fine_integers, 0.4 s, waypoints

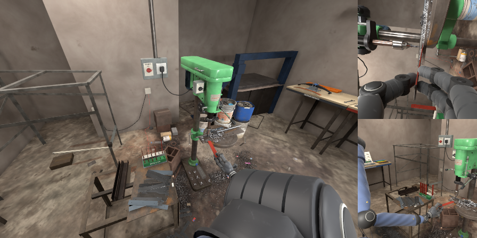R 458 -873 206, 92 -39 4, 2 -5 -100, 0, tips 0 -10 175, 15 10 177, -15 9 177. Base. Head -45 32. Camera 114 -73 1084, 60 -60 -53, -71 -71 0
45791,-87327,20592,-10095,14519,-15489,0,0,-1005,17523,1517,994,17733,-1517,854,17716,0,0,0,-7864,5577

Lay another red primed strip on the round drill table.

45707,-90135,20160,-10989,13506,-14270,55,0,1383,16210,1517,-1300,16539,-1517,-1403,16461,-8,-4,-1,-7839,5575
